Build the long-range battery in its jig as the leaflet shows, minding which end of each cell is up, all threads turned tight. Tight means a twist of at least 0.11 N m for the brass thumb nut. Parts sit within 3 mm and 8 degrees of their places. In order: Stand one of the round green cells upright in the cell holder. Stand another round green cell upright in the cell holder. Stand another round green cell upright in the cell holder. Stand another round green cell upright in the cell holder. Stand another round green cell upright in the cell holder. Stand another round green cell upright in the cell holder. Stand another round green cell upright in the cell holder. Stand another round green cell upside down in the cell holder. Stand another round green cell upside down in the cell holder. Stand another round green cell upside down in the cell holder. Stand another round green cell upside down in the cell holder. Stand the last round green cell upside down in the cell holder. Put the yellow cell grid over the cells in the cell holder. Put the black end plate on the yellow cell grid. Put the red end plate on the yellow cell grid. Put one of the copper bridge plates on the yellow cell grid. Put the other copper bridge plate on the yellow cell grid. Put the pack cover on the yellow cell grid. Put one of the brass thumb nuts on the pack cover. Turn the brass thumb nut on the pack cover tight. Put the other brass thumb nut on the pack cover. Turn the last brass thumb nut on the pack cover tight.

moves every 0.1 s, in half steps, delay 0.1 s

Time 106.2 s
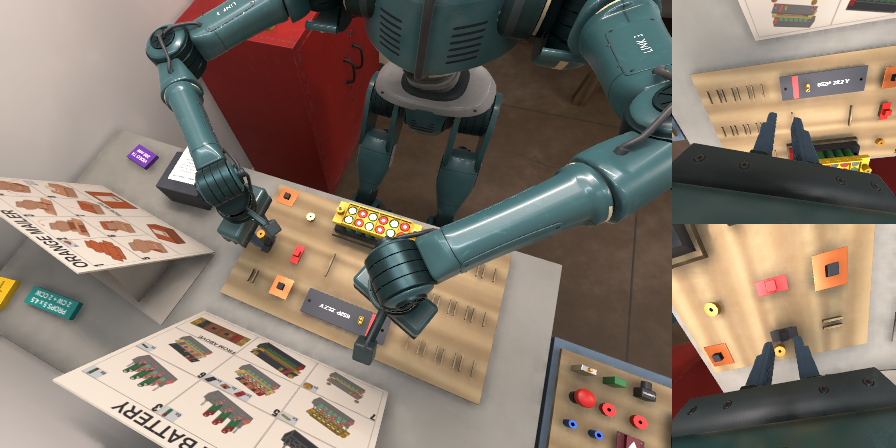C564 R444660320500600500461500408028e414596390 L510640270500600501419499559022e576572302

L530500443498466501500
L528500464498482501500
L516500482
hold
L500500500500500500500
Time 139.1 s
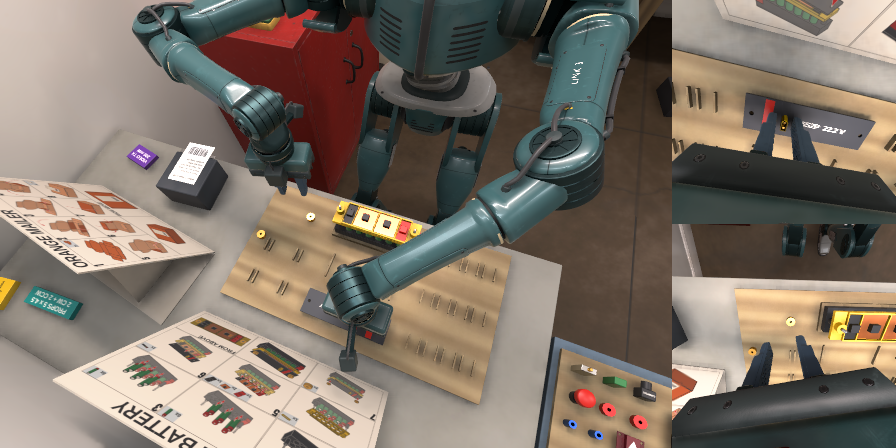C564 R465642337500600500599500487034e413588392 L495667276501600500408501540022e559587306

L500500500500500500478
hold
hold
hold
hold
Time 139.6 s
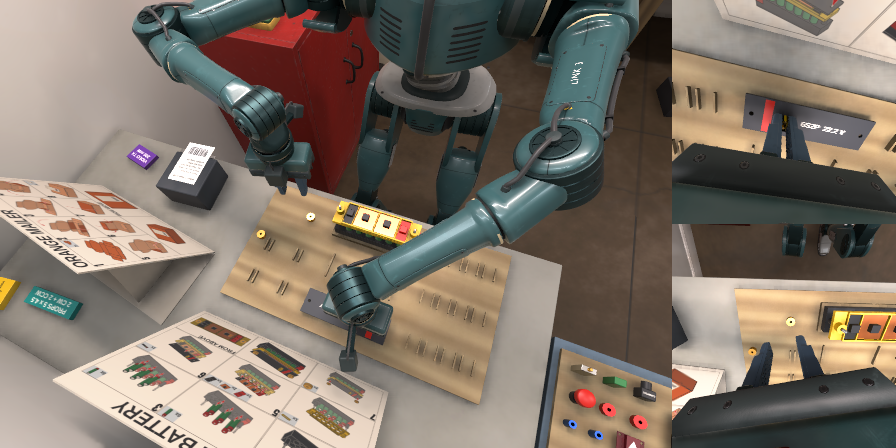C564 R465642337500600500599500487034e413588392 L495667276501600500408501540008e559587306

hold
L501480502
L503458507
L514434531
L524424559
L535422583503500501500
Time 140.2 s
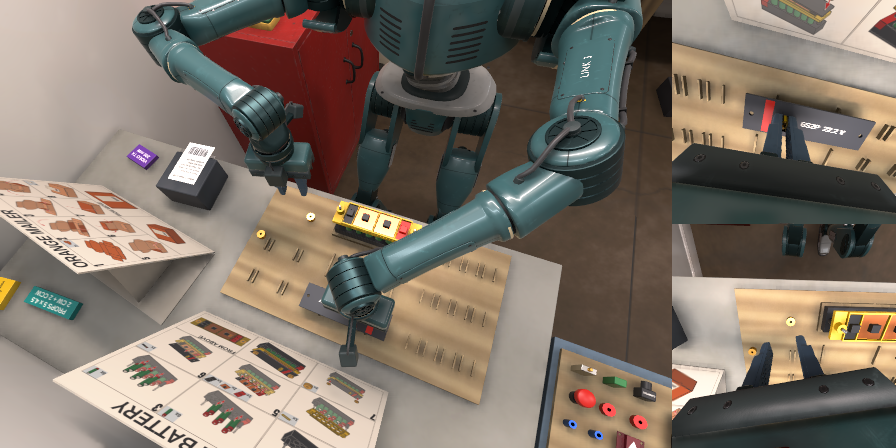C564 R465642337500600500599500487034e413588392 L497657280501600499408501540007e566577304

L542430600e556422497
L546440609
L548450612
L549466610
L545484601
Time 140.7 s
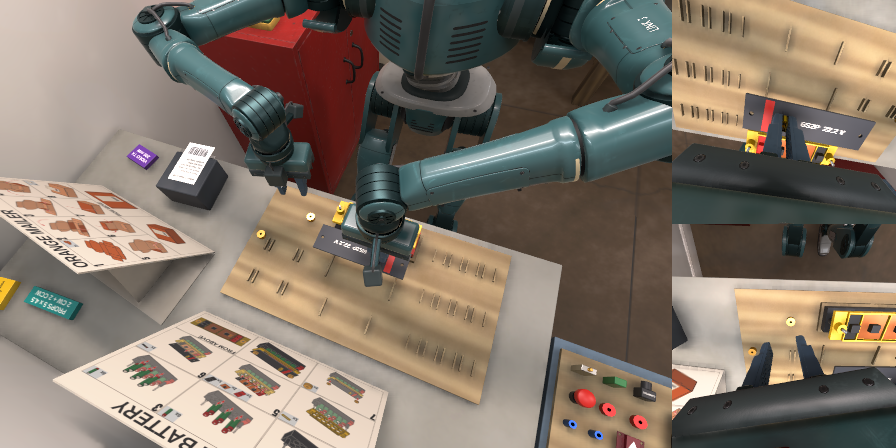C564 R465642337500600500599500487034e413589393 L508641307500600499408500540007e579559305

L529510570
L514526537
L506524513
hold
hold
